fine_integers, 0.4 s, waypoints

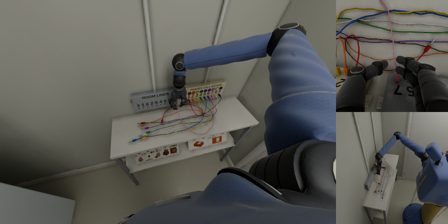R 712 -355 125, 10 -8 -99, 13 99 -7, 19, tips 0 -21 177, 15 20 178, -15 20 178. Base. Head -22 48. Camera 127 -37 794, 62 -25 -74, -37 -93 0
71164,-35525,12521,1925,30282,-1148,1872,0,-2140,17652,1517,1981,17802,-1517,1985,17800,0,0,0,-3840,8368

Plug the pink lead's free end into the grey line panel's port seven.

72612,-35678,12721,2041,30221,-1124,1846,0,-2098,17679,1517,1924,17795,-1517,2020,17800,-5,3,-1,-3793,8333
